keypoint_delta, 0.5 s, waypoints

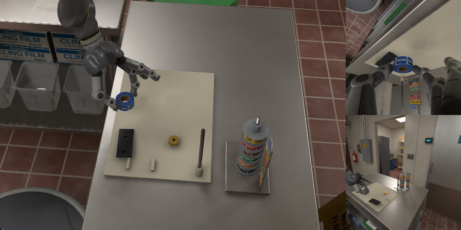R -133 1038 897, 42 84 -35, 70 -5 71, 47, tips 0 -37 176, 30 108 169, 0 33 178, -30 108 169. Base. Camera 1137, 1 78 62, 100 -1 0

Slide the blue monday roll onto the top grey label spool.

R527483486510499509490501489t500510498i500490506m500488497r500490506 B500500500
